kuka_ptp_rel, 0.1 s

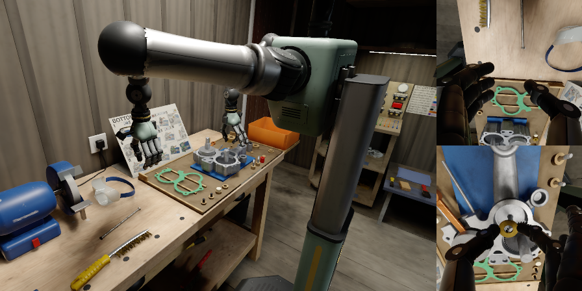R joints 104 27 -125 115 -60 3 -10, 438 -137 158, -5 -1 -100, -100 -6 5, 23, tips 0 -22 145, 23 84 143, 0 18 147, -23 82 143. L joints 113 66 -121 115 -77 4 -43, 451 372 232, -1 0 -100, 100 -1 -1, 42, tips 0 31 144, 23 -30 146, 0 -29 146, -23 -29 146. Torso joints 918. Base. Camera -198 833 632, 54 -74 -40, -80 -60 4

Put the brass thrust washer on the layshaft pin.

R: PTP_REL {A1 -0.28, A2 -1.12, A3 0.16, A4 0.16, A5 0.17, A6 -0.47, A7 -1.69}
R: GRIP(8.2)
L: GRIP(42.1)
